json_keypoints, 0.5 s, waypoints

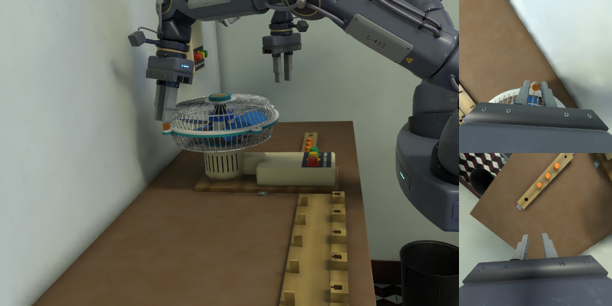R 462 -330 182, 0 0 -100, 63 78 0, 28. L 666 118 186, 18 23 -96, 78 -63 -1, 23. Base. Camera 311 1009 407, 23 -92 -31, -97 -21 -8
{"right": {"points": [461.8, -329.7, 301.8, 447.3, -348.1, 181.7, 477.1, -311.0, 181.8]}, "left": {"points": [644.5, 89.7, 300.9, 682.6, 103.9, 185.9, 649.1, 131.1, 186.3]}, "base": [0.0, 0.0, 0.000]}

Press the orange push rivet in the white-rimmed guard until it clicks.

{"right": {"points": [461.9, -329.6, 301.8, 447.3, -347.9, 181.7, 477.1, -310.9, 181.9]}, "left": {"points": [644.3, 90.0, 300.9, 673.6, 111.3, 186.0, 658.0, 124.0, 186.2]}, "base": [0.0, 0.2, 0.000]}
